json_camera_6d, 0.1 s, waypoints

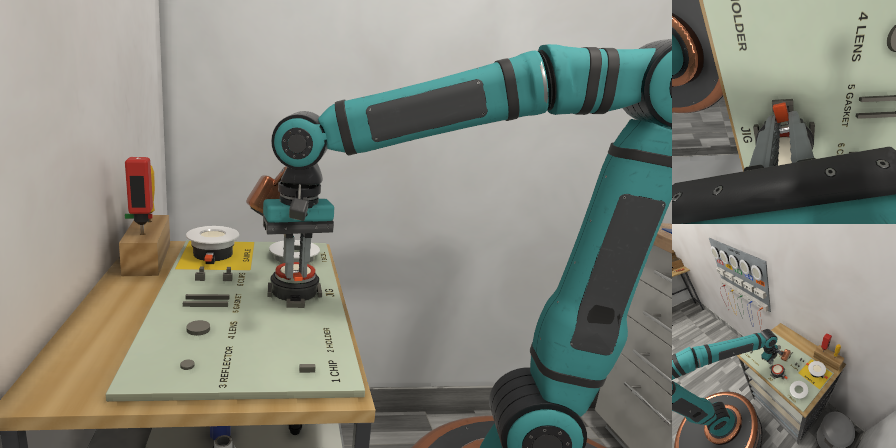R -69 79 864, -6 95 30, -96 3 -29, 13. Camera 418, 6 -95 -30
{"arm": {"position": [-0.069, 0.079, 0.864], "rotation": [0.284, 0.306, -0.909, -0.957, 0.026, -0.290], "gripper": 0.013}}

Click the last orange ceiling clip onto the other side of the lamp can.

{"arm": {"position": [-0.067, 0.087, 0.866], "rotation": [0.121, 0.306, -0.944, -0.991, -0.022, -0.134], "gripper": 0.000}}
